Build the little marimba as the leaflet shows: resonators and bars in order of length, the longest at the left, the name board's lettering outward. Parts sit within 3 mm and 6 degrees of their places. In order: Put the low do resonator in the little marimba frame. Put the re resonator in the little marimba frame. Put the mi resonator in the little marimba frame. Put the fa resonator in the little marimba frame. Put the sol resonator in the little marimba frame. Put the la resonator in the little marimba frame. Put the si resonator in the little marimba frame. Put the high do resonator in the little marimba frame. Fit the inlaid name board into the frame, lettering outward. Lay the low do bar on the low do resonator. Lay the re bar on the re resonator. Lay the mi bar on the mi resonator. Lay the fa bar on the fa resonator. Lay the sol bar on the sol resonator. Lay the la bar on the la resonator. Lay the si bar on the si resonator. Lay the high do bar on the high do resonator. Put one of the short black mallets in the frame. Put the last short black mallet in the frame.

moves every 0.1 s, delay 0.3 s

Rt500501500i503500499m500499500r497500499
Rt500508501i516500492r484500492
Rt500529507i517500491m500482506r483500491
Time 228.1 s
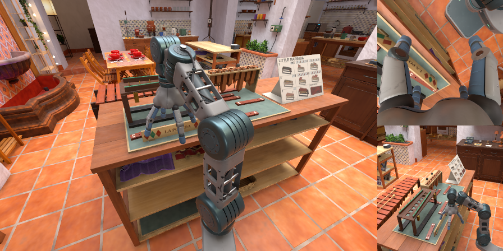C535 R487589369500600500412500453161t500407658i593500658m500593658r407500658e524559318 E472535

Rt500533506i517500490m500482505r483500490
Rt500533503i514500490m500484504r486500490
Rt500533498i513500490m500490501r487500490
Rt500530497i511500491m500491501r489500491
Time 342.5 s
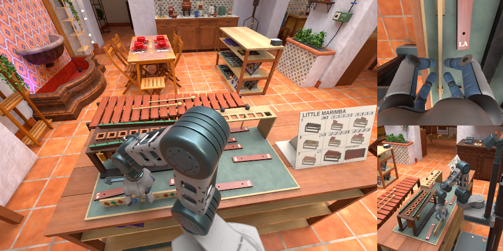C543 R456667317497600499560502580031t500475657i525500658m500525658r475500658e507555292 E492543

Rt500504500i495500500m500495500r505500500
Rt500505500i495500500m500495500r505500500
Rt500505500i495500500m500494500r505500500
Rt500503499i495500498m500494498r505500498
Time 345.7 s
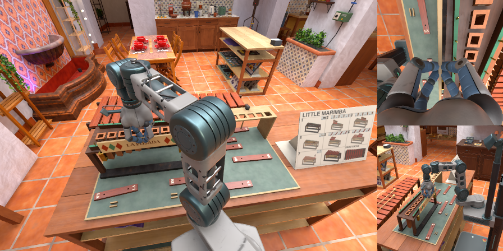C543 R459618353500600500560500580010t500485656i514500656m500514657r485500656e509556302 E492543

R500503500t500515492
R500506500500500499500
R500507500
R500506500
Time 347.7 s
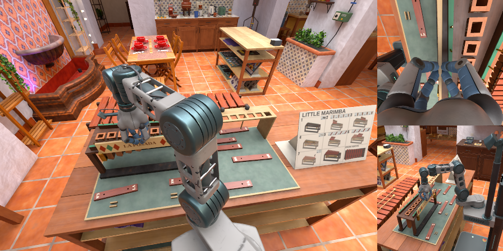C543 R453624354501600500560500580010t500485656i514500656m500514657r485500657e505557304 E492543

R500508499
R499504499
hold
hold
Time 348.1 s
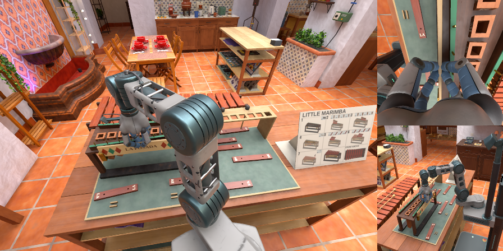C543 R454629354501600500560500580010t500485656i514500656m500514657r485500656e505557304 E492543

Rt500511494i480500488m500479487r521500488
Rt500504498i493500496m500492496r507500496
Rt500499500i501500500m500501500r499500500
Rt500497500i503500500m500503500r497500500
R500500500t500495500i504500500m500504500r496500500
hold
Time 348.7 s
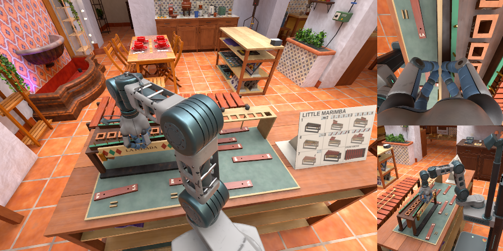C543 R454629354501600500560500580013t500484656i515500657m500516657r484500657e505557304 E492543

Ri502500499
Rt500501500i501500500
Rt500501500
R500499500
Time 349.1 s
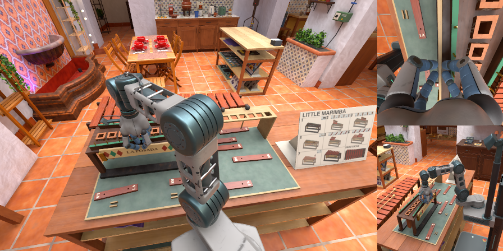C543 R454629354501600500560500580021t500480656i519500656m500519657r480500657e505557304 E492543

R500498500i501500500
R500496500
R500495500t500499501i502500501m500503500r498500500
Rt500498501i502500501
Rt500497501i503500501r498500500
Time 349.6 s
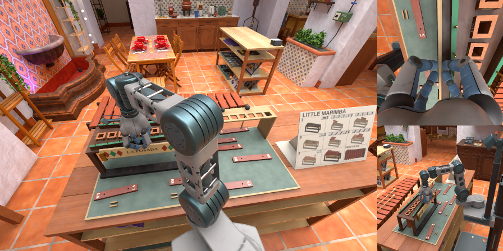C543 R454629354501600500560500580020t500480656i520500656m500520657r480500657e505557304 E492543

hold
Rm500501500r499500500
hold
R501493500t500488500i515500500m500512500r487500500
R502481500t500476500i530500499m500524500r476500500
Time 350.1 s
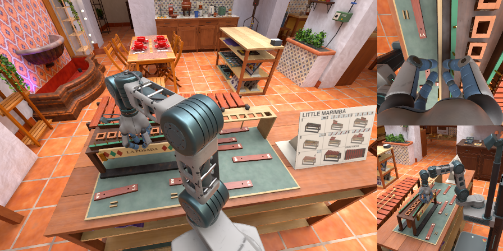C543 R454628354501600500560500580026t500477657i522500657m500522657r478500657e505557304 E492543

R508476501t500467500i536500499m500534500r466500500
R518479503500500501500t500464500i537500500m500538500r462500500
R531486506t500463500i536500500m500539500r461500500
R544493508t500464499i532500501m500534500r466500500e529498496
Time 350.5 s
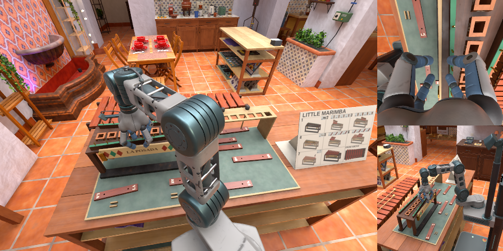C543 R455622354501600500560499580070t500454658i547500657m500543658r457500658e507556303 E492543

R551498509t500477499i522500500m500525499r476500500
R554500510500499500500t500488499i514500499m500515499r484500499
R555500510t500497500i507500499
R555500510499499499500
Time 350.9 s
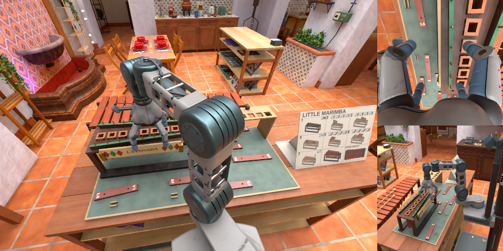C543 R472618357499600500560500580158t500409658i586500658m500586658r414500658e518555301 E492543

R555500510499499499500m500501500
R554500510
R554500509
R554500509500499500500
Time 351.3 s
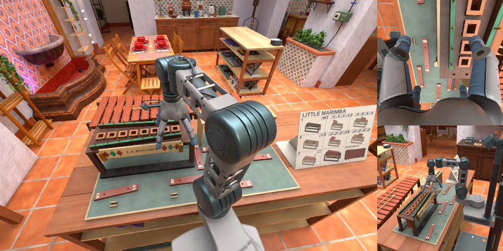C543 R495618361500600500558500581161t500406658i593500657m500593658r406500657e529556297 E492543

R554500510
R554500510
R554500510500500499500
R555499510
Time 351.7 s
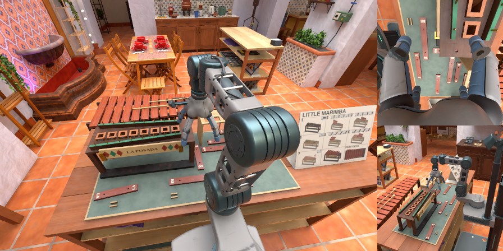C543 R518618365499600500557501582161t500406658i594500657m500594658r406500657e536556296 E492543

R554499510500499499500
R554500510
R554501510
R554502510500500500500
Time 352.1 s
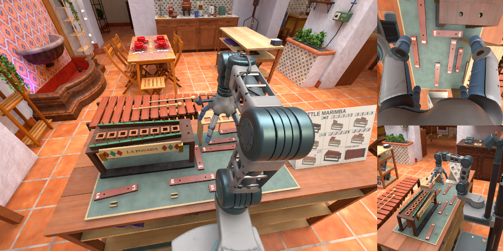C543 R542618370500600500556500583161t500406658i594500657m500594658r406500657e543556298 E492543

R554504510501499500500
R553507510
R552512509500499499500
R551518509500499499500
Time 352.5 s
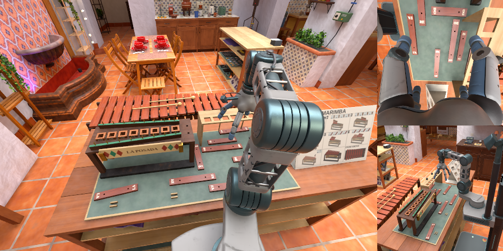C543 R565619374499600500555501583161t500406658i594500657m500594658r406500657e550555303 E492543

R548525509
R543531508
R537538507
R531544506
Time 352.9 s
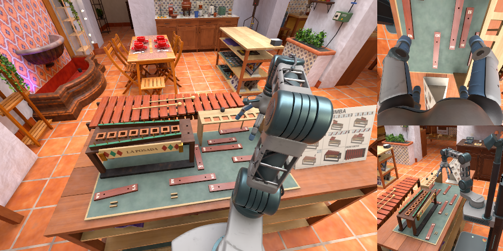C543 R586626378500600499554501584161t500406658i594500657m500594658r406500657e560556311 E492543

R524549504
R517552503
R511553502
R506554502
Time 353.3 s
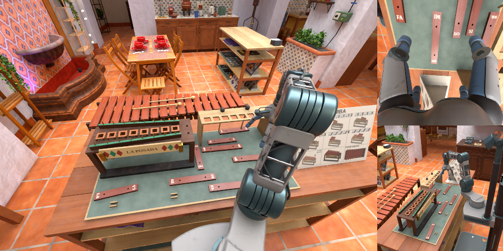C543 R600644380500600499554501584161t500406658i594500657m500594658r406500657e569559319 E492543

R502549501
R499538500
R498524500
R499510500
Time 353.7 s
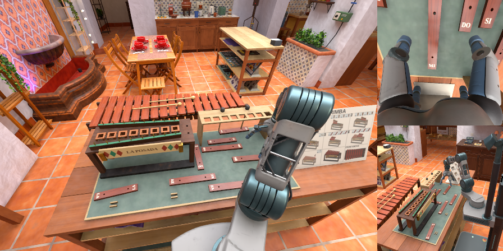C543 R604666381500600499554501584161t500406658i594500657m500594658r406500657e574564327 E492543

hold
hold
R499507500
R499514500
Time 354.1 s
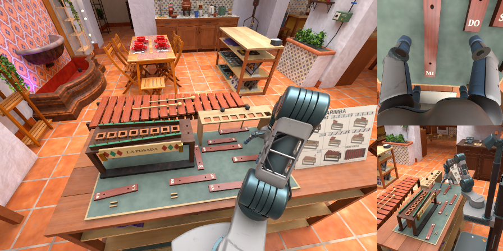C543 R604672381500600500554500584161t500406658i594500657m500594658r406500657e576565330 E492543

R500515500
R500511500
R497506498
R494502497
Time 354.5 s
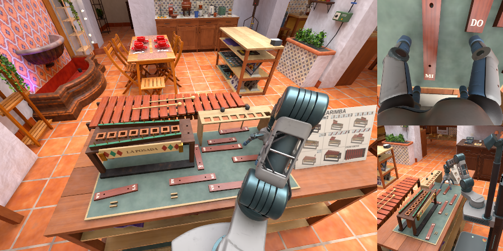C543 R604677381500600500554500584161t500406658i594500657m500594658r406500657e576567332 E492543

R488500493
R482500489
R479500487
R479499487
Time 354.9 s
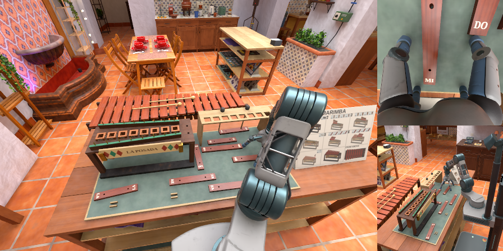C543 R601679380500600500554500584161t500406658i593500657m500594658r406500657e575566331 E492543

R480499487
R479500487i501500500
R479500487
R479500487e492494489
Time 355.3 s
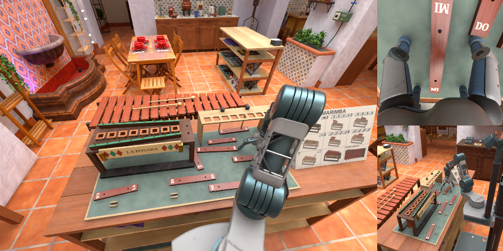C543 R593678374500600500554500584161t500406658i593500658m500594658r406500657e570563327 E492543

R479500487i502500499
R480500487
R479500487
R480499488
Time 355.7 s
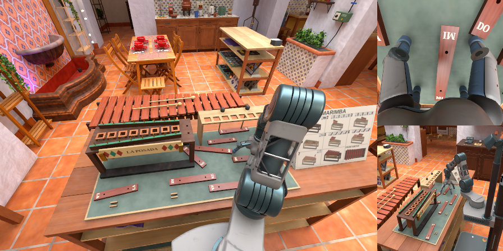C543 R584678368500600500555500584161t500406658i593500658m500594658r406500657e565560323 E492543

R489496493i503500499
R498492499
R501485501
R501481501
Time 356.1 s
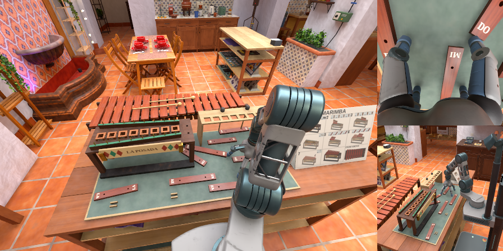C543 R577678364501600500554499584161t500406658i593500658m500594658r406500657e561558319 E492543

R500486500i499500500
hold
hold
hold
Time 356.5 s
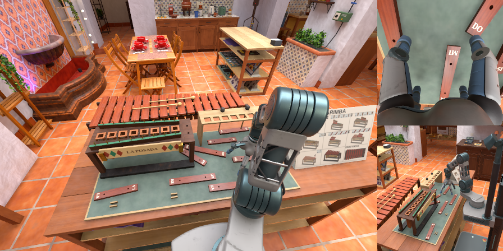C543 R577671364500600500554500584161t500406658i595500657m500594658r406500657e560557314 E492543

hold
R497496502500496500500t500512500i488500500m500488500r512500500
R493493504500492500500r513500500
R486494507500487500500t500510499i489500499m500490499
R481498508500484500500t500510499i489500499m500490499r510500499
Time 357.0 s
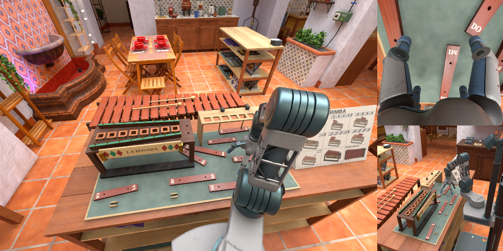C543 R577671364500600500554500584161t500407658i593500657m500593658r406500658e559557314 E492543

R479500510500481500500t500511500i488500500m500489500r511500500
R479500510500481500500t500512500i487500500m500488500r512500500
R479500510500481500500t500512500i487500500m500488500r512500500
R479500510500481500500t500512500i488500500m500489500r512500500
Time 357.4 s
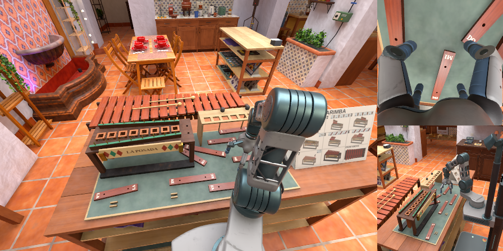C543 R571669367500600500536500593136t500423657i577500657m500578658r422500658e557557314 E492543

R479500510500480501500t500512500i488500500m500489500r512500500
R479500511500480501500t500512500i488500500m500488500r512500500
R479500510500481500500t500512500i488500500m500488500r512500500
R479500510500481500500t500512500i488500500m500488500r512500500
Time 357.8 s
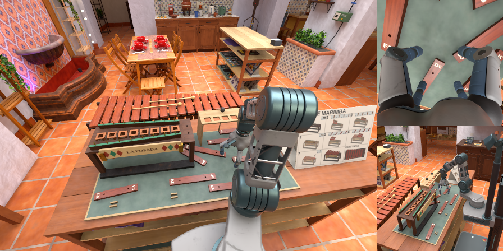C543 R562669371500600500508500600107t500439658i562500657m500564658r436500658e554557317 E492543

R479500510500481500500t500505500i495500500m500488500r512500500
R479500510500481500500t500504500i495500500m500495500r505500500
R479500510500481500500t500501500i499500500r501500500
R481501509500482500500t500507498i491500498m500492498r507500498
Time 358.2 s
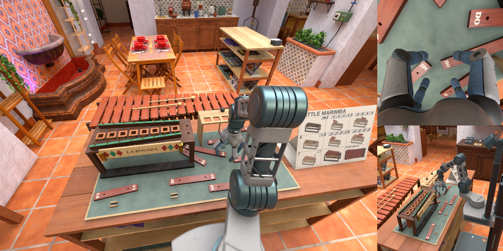C543 R553669376500600500479500598078t500454658i548500657m500550658r450500658e551558321 E492543

R486504507500486500500t500501500i497500500m500497500r503500500
R491507504501492501500t500505499i492500498m500491498r510500498
R495506502501496501500t500498501i501500501m500501501r499500501
R499502500500499500500
